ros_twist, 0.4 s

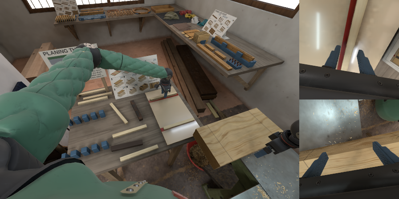R 487 -471 964, 0 0 -100, -58 82 0, 110. L 847 98 831, 0 0 -100, 82 57 0, 42. Base. Head 16 49. Camera 140 17 1580, 63 18 -76, 27 -96 -1

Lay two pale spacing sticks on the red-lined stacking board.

right_twist: {linear: {x: -0.002, y: 0.000, z: 0.001}, angular: {x: 0.00, y: 0.00, z: 0.00}}
right_gripper: {position: 0.110}
left_twist: {linear: {x: -0.001, y: 0.001, z: -0.019}, angular: {x: 0.01, y: 0.00, z: 0.00}}
left_gripper: {position: 0.002}
cmd_vel: {linear: {x: 0.000, y: 0.000}, angular: {z: 0.000}}
head: {pan: 0.00, tilt: 0.00}
